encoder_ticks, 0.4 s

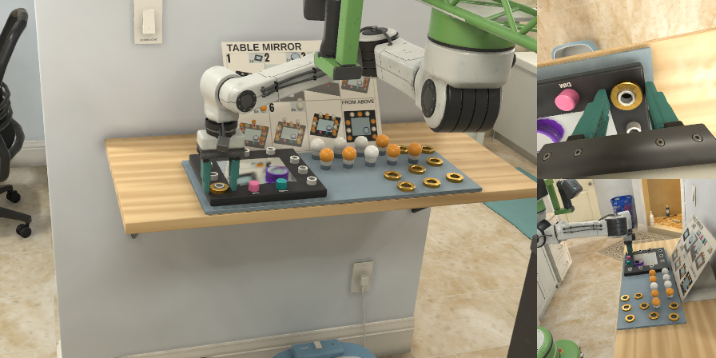R joints 8 88 -103 113 83 -79 106, 713 322 46, 0 0 -100, 0 100 0, 50. Torso joints 418. Base. Camera -710 668 730, 87 -28 -41, -28 -96 5
2139,3050,877,3332,2995,1150,3249,50,418,0,0,2048

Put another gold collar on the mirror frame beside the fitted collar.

2225,3092,913,3421,3033,1130,3243,50,419,0,0,2048
